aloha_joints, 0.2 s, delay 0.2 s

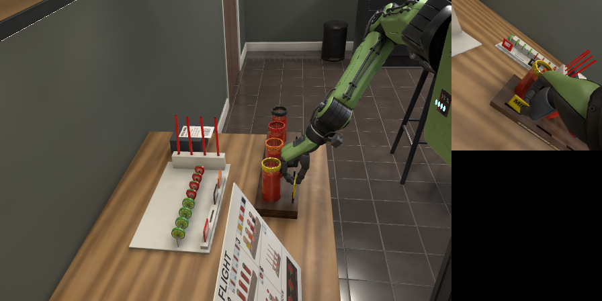R joints -54 71 124 -39 82, 276 -363 924, -4 5 -100, 98 -21 -5, 0, tips 16 40 124, 21 55 122, 4 53 124, -10 40 66. Torso joints 850. Base. Camera 533 546 1644, -6 -84 -55, -99 11 -6
[-0.947, 1.232, 2.157, -0.680, 1.428, 0.00, 0.016, 0.040, 0.124, 0.021, 0.055, 0.122, 0.004, 0.053, 0.124, -0.010, 0.040, 0.066, 0.850, 0.000, 0.000, 0.000]

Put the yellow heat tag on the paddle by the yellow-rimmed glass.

[-0.946, 1.230, 2.097, -0.541, 1.426, 0.00, 0.016, 0.049, 0.121, 0.020, 0.050, 0.120, 0.004, 0.050, 0.122, -0.010, 0.041, 0.065, 0.850, 0.000, 0.000, 0.000]
